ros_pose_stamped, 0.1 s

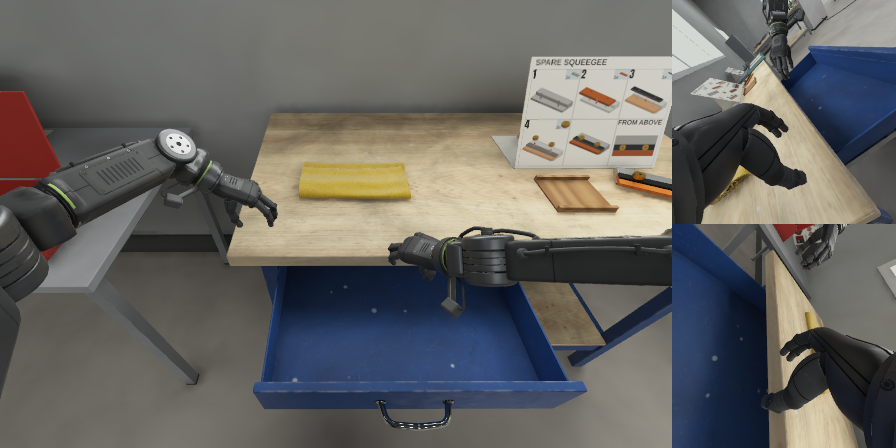R 498 -153 917, 31 -12 -94, 58 81 9, 58, tips 13 4 104, 20 75 105, 5 75 106, -9 33 56, -18 33 50. L 591 173 957, 0 -15 -99, 1 99 -15, 58, tips 12 -4 104, 20 -74 106, 5 -74 105, -8 -34 55, -18 -33 50. Base. Head 0 46. Camera 136 0 1420, 70 0 -72, 0 -100 0
right_pose: {position: {x: 0.4983, y: -0.1527, z: 0.9165}, orientation: {x: 0.308, y: 0.936, z: -0.009, w: 0.169}}
right_gripper: {position: 0.0583}
right_thumb: {thumb_x: 0.0127, thumb_y: 0.0038, thumb_z: 0.1044}
right_index: {index_x: 0.0197, index_y: 0.0748, index_z: 0.1051}
right_middle: {middle_x: 0.0051, middle_y: 0.0748, middle_z: 0.1056}
right_ring: {ring_x: -0.0086, ring_y: 0.0335, ring_z: 0.0557}
right_little: {little_x: -0.0182, little_y: 0.0333, little_z: 0.0496}
left_pose: {position: {x: 0.5911, y: 0.1732, z: 0.9568}, orientation: {x: -0.006, y: -0.997, z: 0.076, w: 0.000}}
left_gripper: {position: 0.0576}
left_thumb: {thumb_x: 0.0123, thumb_y: -0.0039, thumb_z: 0.1044}
left_index: {index_x: 0.0195, index_y: -0.0740, index_z: 0.1056}
left_middle: {middle_x: 0.0054, middle_y: -0.0742, middle_z: 0.1051}
left_ring: {ring_x: -0.0084, ring_y: -0.0340, ring_z: 0.0555}
left_little: {little_x: -0.0179, little_y: -0.0325, little_z: 0.0499}
base: {forward: 0.0000, left: 0.0000, turn_left: 0.000}
head: {pan: -0.001, tilt: 0.798}

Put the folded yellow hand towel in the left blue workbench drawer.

right_pose: {position: {x: 0.5143, y: -0.1463, z: 0.9539}, orientation: {x: 0.214, y: 0.964, z: -0.065, w: 0.144}}
right_thumb: {thumb_x: 0.0128, thumb_y: 0.0036, thumb_z: 0.1044}
right_index: {index_x: 0.0197, index_y: 0.0743, index_z: 0.1051}
right_middle: {middle_x: 0.0051, middle_y: 0.0744, middle_z: 0.1056}
right_ring: {ring_x: -0.0087, ring_y: 0.0339, ring_z: 0.0553}
right_little: {little_x: -0.0181, little_y: 0.0333, little_z: 0.0496}
left_pose: {position: {x: 0.5910, y: 0.1739, z: 0.9567}, orientation: {x: -0.006, y: -0.997, z: 0.075, w: 0.000}}
left_gripper: {position: 0.0580}
left_thumb: {thumb_x: 0.0124, thumb_y: -0.0037, thumb_z: 0.1043}
left_index: {index_x: 0.0195, index_y: -0.0742, index_z: 0.1056}
left_middle: {middle_x: 0.0054, middle_y: -0.0744, middle_z: 0.1052}
left_ring: {ring_x: -0.0084, ring_y: -0.0340, ring_z: 0.0551}
left_little: {little_x: -0.0175, little_y: -0.0327, little_z: 0.0495}
base: {forward: 0.0001, left: 0.0000, turn_left: 0.000}
